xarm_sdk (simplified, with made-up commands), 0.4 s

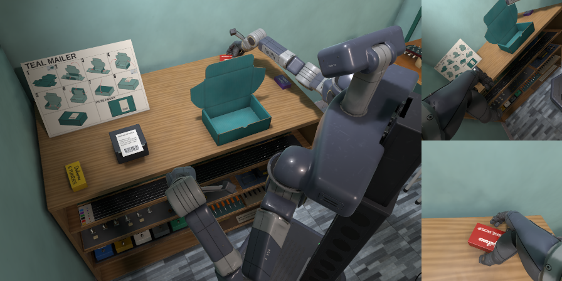R 711 -493 856, 36 31 -88, 57 -82 -5, 81, tips 15 -1 124, 24 95 125, 6 95 125, -9 41 65, -21 39 59. L 309 345 1039, 7 -6 -100, -70 71 -9, 59, tips 15 -10 124, 24 -84 125, 7 -84 125, -10 -40 67, -21 -38 59. Base. Camera -30 731 1839, 38 -55 -75, -82 -58 1
right.set_servo_cartesian([711.1, -493.0, 856.4, -176.6, -27.9, 33.3])
right.set_gripper_position(719)
right.move_thumb(14.7, -1.2, 124.1)
right.move_index(23.9, 94.8, 125.3)
right.move_middle(6.3, 95.2, 125.4)
right.move_ring(-9.5, 40.6, 65.4)
right.move_little(-21.1, 38.8, 59.3)
left.set_servo_cartesian([309.1, 345.1, 1038.8, -174.9, 0.2, -135.3])
left.set_gripper_position(524)
left.move_thumb(14.9, -9.6, 124.0)
left.move_index(24.1, -83.9, 125.0)
left.move_middle(6.6, -83.8, 125.3)
left.move_ring(-9.9, -39.8, 66.6)
left.move_little(-21.4, -38.5, 59.1)
base.move(0.0, 0.0, 0.0)

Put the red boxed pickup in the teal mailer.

right.set_servo_cartesian([710.6, -493.0, 853.6, -176.6, -27.8, 33.3])
right.set_gripper_position(626)
right.move_thumb(14.7, 4.8, 124.1)
right.move_index(23.9, 89.8, 125.3)
right.move_middle(6.3, 90.2, 125.4)
right.move_ring(-10.5, 39.6, 66.4)
right.move_little(-20.9, 38.8, 59.5)
left.set_servo_cartesian([309.4, 345.0, 1038.6, -174.9, 0.2, -135.3])
left.set_gripper_position(523)
left.move_thumb(14.9, -9.7, 124.0)
left.move_middle(6.6, -83.6, 125.3)
left.move_ring(-10.0, -40.0, 67.0)
left.move_little(-20.9, -38.5, 58.9)
base.move(0.1, 0.0, 0.0)
